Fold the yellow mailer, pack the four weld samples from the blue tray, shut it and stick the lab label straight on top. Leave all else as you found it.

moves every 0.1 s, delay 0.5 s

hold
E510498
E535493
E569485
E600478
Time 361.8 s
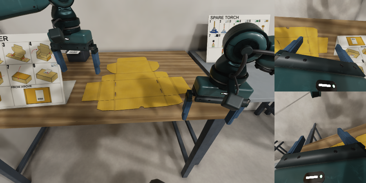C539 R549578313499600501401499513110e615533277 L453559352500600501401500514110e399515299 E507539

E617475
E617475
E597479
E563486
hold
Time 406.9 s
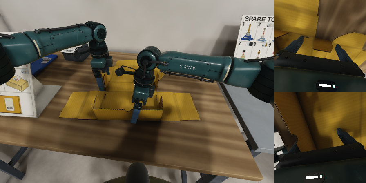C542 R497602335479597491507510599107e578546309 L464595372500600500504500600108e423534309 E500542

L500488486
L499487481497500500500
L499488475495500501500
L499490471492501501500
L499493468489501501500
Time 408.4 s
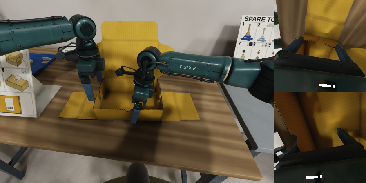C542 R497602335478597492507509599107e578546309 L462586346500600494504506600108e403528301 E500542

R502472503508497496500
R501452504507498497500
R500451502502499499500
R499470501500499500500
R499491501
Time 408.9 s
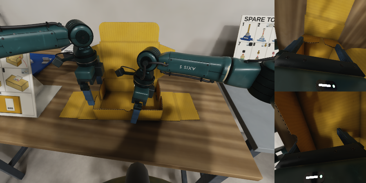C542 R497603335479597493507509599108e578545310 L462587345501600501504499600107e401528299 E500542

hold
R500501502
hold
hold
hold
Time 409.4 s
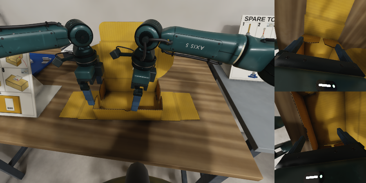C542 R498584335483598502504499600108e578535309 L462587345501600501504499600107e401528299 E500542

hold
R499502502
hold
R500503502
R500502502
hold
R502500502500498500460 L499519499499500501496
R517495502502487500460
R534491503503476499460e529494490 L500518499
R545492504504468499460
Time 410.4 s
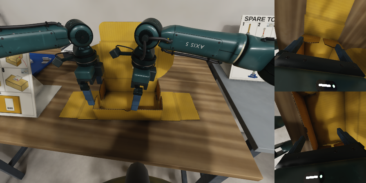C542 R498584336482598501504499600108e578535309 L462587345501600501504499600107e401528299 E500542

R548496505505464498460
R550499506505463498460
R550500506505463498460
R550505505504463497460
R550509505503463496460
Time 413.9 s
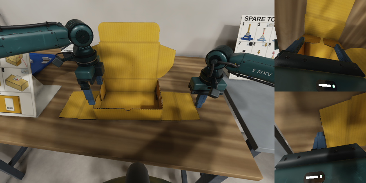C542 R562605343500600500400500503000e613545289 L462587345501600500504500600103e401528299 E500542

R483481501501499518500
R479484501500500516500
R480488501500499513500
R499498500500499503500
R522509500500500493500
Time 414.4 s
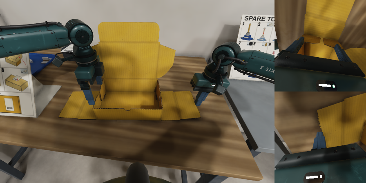C542 R561601343487599500401487503000e616545285 L462587345501600500504500600103e401528299 E500542

R525524500499500486500
R515534501499500485500
R500527501
R489511502500500500500e495500506
R486494502500500512500
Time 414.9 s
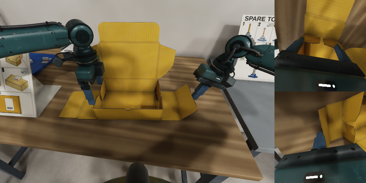C542 R556593343466594501406466502000e619545282 L462587345502600500504500600102e401528299 E500542

R486484502500500522500
R479479501500500522500
R472478501501500515500
R468477501500500510500
R470479502500500507500
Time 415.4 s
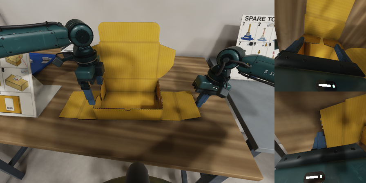C542 R560604343480598500402480502000e618547283 L462587345502600500504500600103e401528299 E500542

R481486502
hold
hold
hold
R491496502500500507540
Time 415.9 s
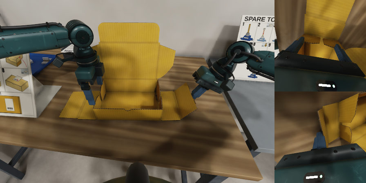C542 R550594343454589501411454502000e619547281 L462587345502600500504500600103e401528299 E500542

R483491502500500513540
R474492502500500513540
R467496502500500509540
R463501502500500506540
R465505502500500503538e487503514
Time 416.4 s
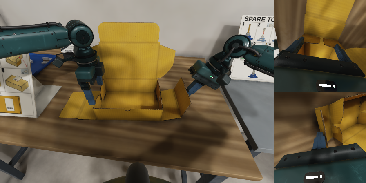C542 R545590343451587501413451502000e618547283 L462587345502600500504500600103e401528299 E500542

R472506502499500500500e487499514
R478505502500500496500
R484505502503500491500
R487505502506501487500
R489506502508501484500
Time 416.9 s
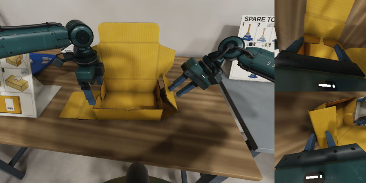C542 R530586344436577502423436501043e614550287 L462587345502600500504500600103e401528299 E500542

R491506502509501484500
R494504501506501489500
hold
hold
hold
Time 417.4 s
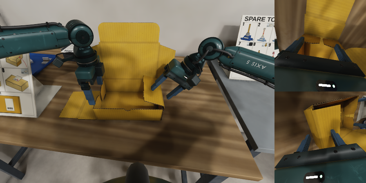C542 R521588344445583506417444499068e609547292 L462587345502600500504500600103e401528299 E500542

R501508503506502490472
R503515504512504480500
R504518506516506477500
R505518507517506480500
R504518507516506484500
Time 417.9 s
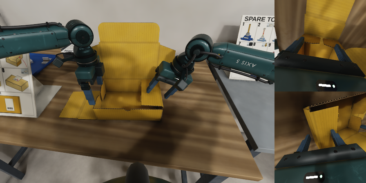C542 R518588344458590514409458496068e605543296 L462587345502600500504500600103e401528299 E500542

R502516507515505488500
R501514506513504491500
R501512505510503494500
R500507504505501497500
R500504502
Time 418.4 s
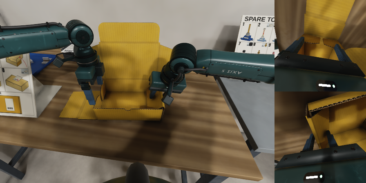C542 R520595346489591539401489498040e597539302 L462587345502600501504499600102e401528299 E500542

R500502501500500500500
R500502501
hold
R500502501500500500460
R502502501
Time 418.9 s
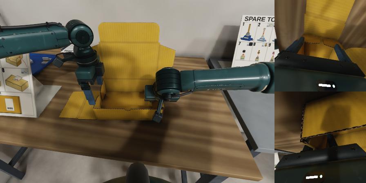C542 R520600347501584555400500502040e592541304 L462587345502600500504499600102e401528299 E500542

R505502501499500499500
R507502501
R507501502
hold
R505501502
hold
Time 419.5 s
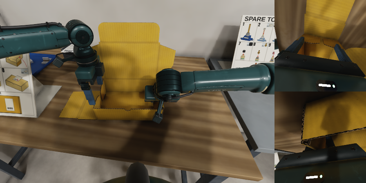C542 R520600347500584555400499502026e593541304 L462587345502600500504499600102e401528299 E500542

hold
R505504502500501499509
R505508502
R505512502
R505514502
R505514502
R505513502500501499509
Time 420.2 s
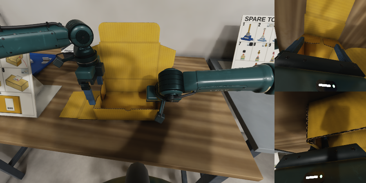C542 R522601347500584554400499501009e594541303 L463587345502600500504499600102e401528299 E500542

hold
hold
hold
hold
hold
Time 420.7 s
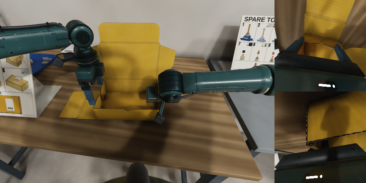C542 R521602347500584554400499501010e594542303 L463587345502600500504500600103e401528300 E500542

hold
hold
hold
hold
hold
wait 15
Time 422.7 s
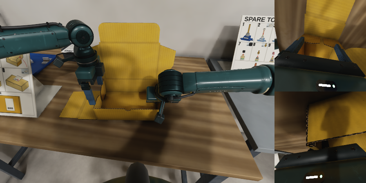C542 R522602347500584554400499502010e594542303 L463587345502600500504500600102e401528300 E500542

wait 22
R505508503501500499490 L501502500500494502460
R505505502 L503488501500487502460
R510504502 L499486501500478502460
R513503500 L490492501500470501460e495491495
R516503500 L483502500500466500460e490494492
R516503500 L482504500500465500460
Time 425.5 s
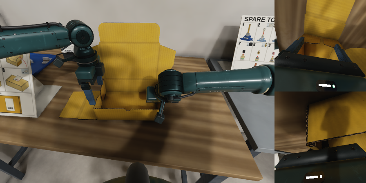C542 R522602347500584554400499501010e594542303 L463587345502600500504500600102e401528300 E500542

R517503499 L482505500500465501460
R517503499 L482505501500465501460
R517503499 L482506500500465500460
R516503499 L482506500500465500465
R516503499 L482506500500465500500e491498492
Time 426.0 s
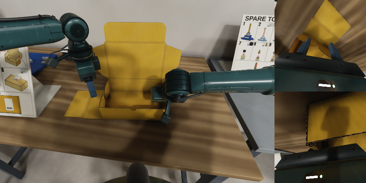C542 R528601346501584554400500502009e600541299 L457584345500600500451500587053e399525296 E500542

R517503500 L483506500500465500500
R516503500 L484508500500468500500
R513503499 L486515500500473500500
R508503500 L492528500500484500500
L497537500500494500500
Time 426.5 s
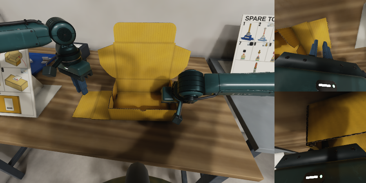C542 R536601346501584554400500502009e607541294 L447587345500600500408500540008e393526292 E500542

L500528500
hold
R501503501501500500500 L501501500
hold
hold
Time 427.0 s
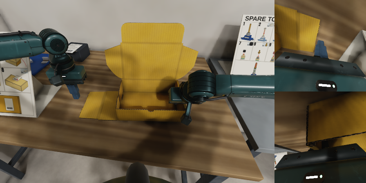C542 R541601345501584554400500502009e611541291 L442597345500600500400500502000e390530290 E500542

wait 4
L500500500
hold
hold
hold
L501506502
L501512504500502500500
L500515504
L499514504500502501500e504502504
L500509503
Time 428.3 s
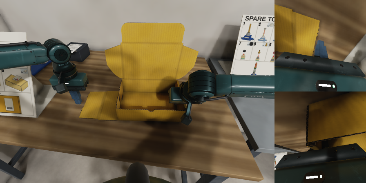C542 R541601345501584554400500502009e611541291 L442600345500600500400500502000e390531290 E500542

L500506502500501500500
hold
hold
L504505501
L507504501
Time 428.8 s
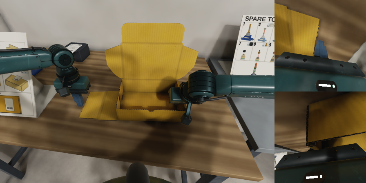C542 R541602346501584554400500502009e611541291 L442605346500600500400500505000e391533292 E500542

L510503501
L511502501
L508498500499500496500
L506494500499500493500
L506488500500500488500
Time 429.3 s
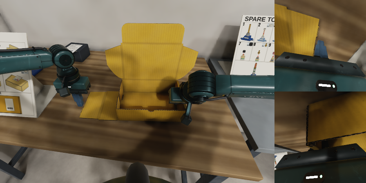C542 R541602345501584554400500502009e611541291 L442605346499600500400499505000e392533292 E500542

L509483499500500484500
L512481499499501482500
L516481499499501482500
L520483499499501484500
L518487498499500488500
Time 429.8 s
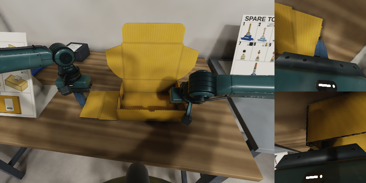C542 R542602345501584554400500502009e611541291 L445602346508600500400508505000e391533291 E500542

L500497499499501497500
L478508501500500507500e497496496
L475523501501500513500
L485533501501500515500
L500526500
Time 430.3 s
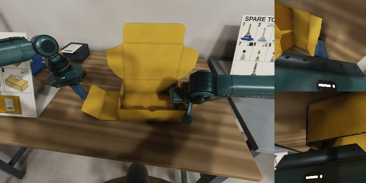C542 R542602345501584554400500502009e611541290 L450594346532595499406532505000e386535287 E500542

L511510500500500500500
L514493499499500488500
L514483499499500478500
L521478499499500478500
L528477498499501484500
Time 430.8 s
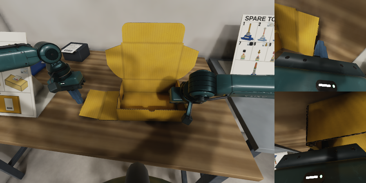C542 R542601345501584554400500502009e611541290 L443603346517599499402517505000e387535288 E500542

L533477498499501490500e504495504
L530478498500500494500e506492506
Re498499501 L519485499500500497500e505493505
Le501499501
hold
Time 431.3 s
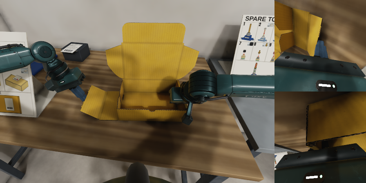C542 R542601345501584554400500502009e611541290 L450597346541591498409541504000e384538285 E500542

hold
L509495500499501493540
L518490499499501487540
L527491498499500487540
L533495498499500490540
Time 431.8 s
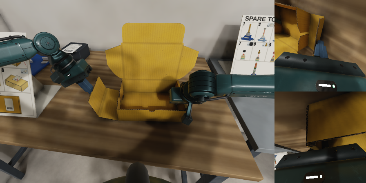C542 R542602345501584554400500502009e611540291 L460589345548588498412548504000e386536287 E500542

L536499498500500493540
L535503498500500496537e513499512
L529504498500501500500e514496513
L521504498500501504500
L515504499503500508500
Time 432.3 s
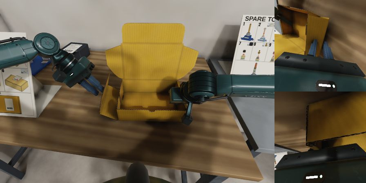C542 R542602345501584554400500501009e611540291 L468586345560580497420560504026e386538287 E500542

L512504500507499512500
L511505500510499515500
L509505500511499516500
L506503500507499510500
hold
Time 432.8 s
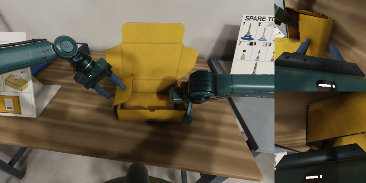C542 R542601345501584554400500501009e611540291 L483587344560580498420560505068e394537295 E500542

L500501501500500501500
hold
L500502501501500502472
L498508502507498510500
L497513503513495518500
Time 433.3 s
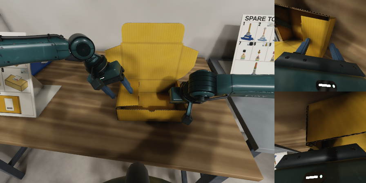C542 R542601345501584554400500501009e611540291 L487588344544589511410543510068e399530298 E500542

L496517504517494521500e524476509
L496517505519494519500
L495519506518494515500
L497516506516495510500
L499513505513496507500
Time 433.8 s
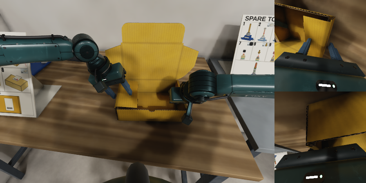C542 R542601345501584554400500502009e611540291 L487590344531593520405529511050e403526300 E500542

L500510504511497505500
L500506503
L499503501502500501500
hold
hold
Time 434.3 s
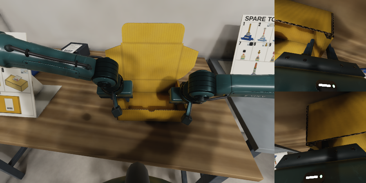C542 R541602345501585553400500502009e611540291 L486598347506587550400503506040e414521304 E500542

L497501501500500500460
L495501501
L494500501
L491500501
L492501501
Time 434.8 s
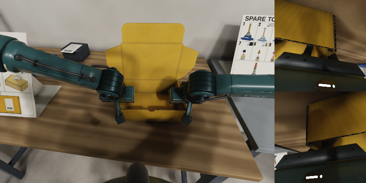C542 R541602345501584553400500502009e611540291 L486600347503584555400500506040e416522305 E500542

hold
hold
L498506500499500501497e503499501
L498509500
L498513500
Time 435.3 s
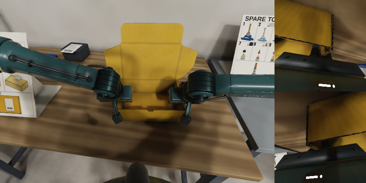C542 R541602345500585553400499502009e610540291 L484600347504584555400501505010e414522304 E500542

L498516500
hold
L498514500499501500509
hold
L498510501
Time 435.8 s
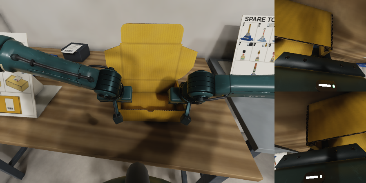C542 R541602346500585553400499502009e610540291 L484600348502583555400500505009e415522305 E500542

hold
hold
R503501500501501499531 L498505501501500500540
R503499498502502499500 L498501501501500500540
R501497497502502500500 L499496502502501500539
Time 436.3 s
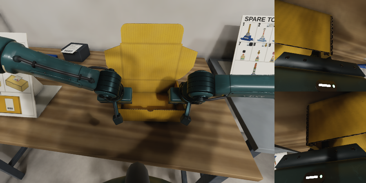C542 R541602345500585553400499502009e610540291 L484601347503584553400500505009e415523305 E500542

R500493495500501500500 L499490500501501499500
R499480489494501500500 L500477492495500500500
R499466482487500501500 L499466484488500501500
R503462476485499504500 L498463485484499500500e495478490
R509467473485498506500 L495468491482497500500e496484492
R516474470487497509500 L494473499481495499500e499492496
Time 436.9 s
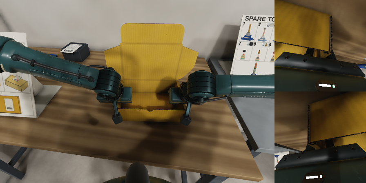C542 R541601344502584554400500505037e610539291 L483600347502585553400499505041e414521304 E500542

R519479470489496511500 L493478504481494499500
R513487480493497508500 L495488504488496499500
hold
L499501501
hold
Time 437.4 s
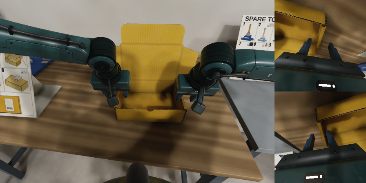C542 R544585333497594534400495504040e617532283 L481584342501595531400500502057e411513300 E500542

R501501500
hold
R500499500 L500499500
R500495500e500494500 L500495500e501495500
R500490500e500489500 L500490500e501489500
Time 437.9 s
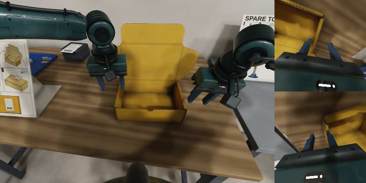C542 R548580326487596526401486501040e622532276 L480580343501598517400502497057e412513300 E500542

R500486500e500484500 L500486500e501485500
R500482500e500482500 L500482500e501482500
R500477500e500480500 L500477500e500480500
R500474500e500478500 L500474500e500478500
R500476500e500477500 L500476500e500478500
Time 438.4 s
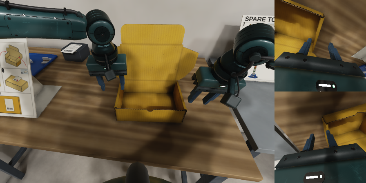C542 R548580326487596526401486502040e622533276 L480579343501598518400502497057e412514300 E500542

R500478501e500478500 L500479500e501478500
R500480500e500479500 L500479500e501479500
R500481500e500481500 L500481500e501480500
R500482500e500481500 L500481500e500481501
R500479500e500479500 L500479500e500479501
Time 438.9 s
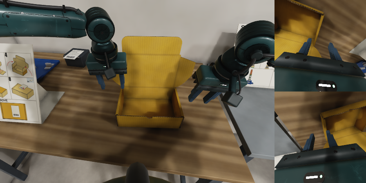C542 R549579326487596526401486502040e622533276 L480578343501598518400502497057e412514300 E500542

R500477500e500477500 L500477500e500477500
R500478500e500477500 L500478500e501477500
R500479500e500478500 L500479500e501479500
R500480500e500480500 L500480500e500480500
R500479500e500480500 L500479500e500480500
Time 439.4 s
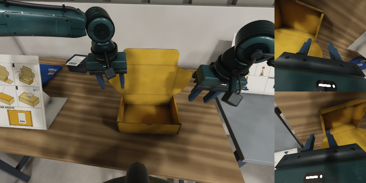C542 R549579326487596526401486502040e622532276 L480578343501598518400502497057e412513300 E500542

R500480500e500480500 L500480500e500480500
R500481500e500480500 L500481500e500481501
R500480500e500479500 L500480500e500479501
R500478500e500477500 L500478500e501477500
R500477500e500478500 L500478500e501478500
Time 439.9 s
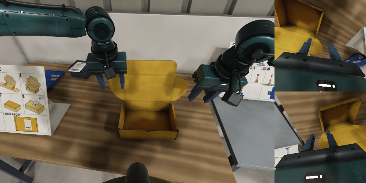C542 R549578326487596526401486502040e622531276 L480578343501598518400502497057e412512300 E500542

R500479500e500479500 L500479500e500479500
R500480500e500480500 L500480500e500479500
R500481500e500480500 L500480500e500480500
R500481500e500480500 L500481500e500481501
R500484500e500480500 L500484500e501481501
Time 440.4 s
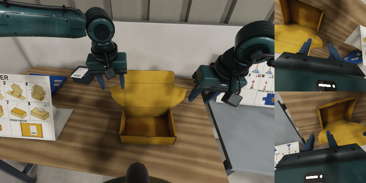C542 R549578326487596526401486502040e622531276 L480578343501598518400502497057e412512300 E500542

R500489500e500485500 L500489500e501485501
R500494500 L500494500
hold
hold
hold
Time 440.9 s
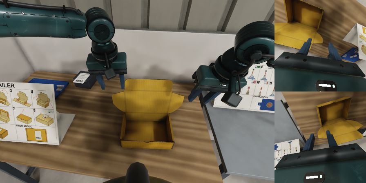C542 R548580326487596526401486502040e622532276 L480579343501598518400502497057e412513300 E500542

hold
hold
E508502
E533506
E565512
E594517
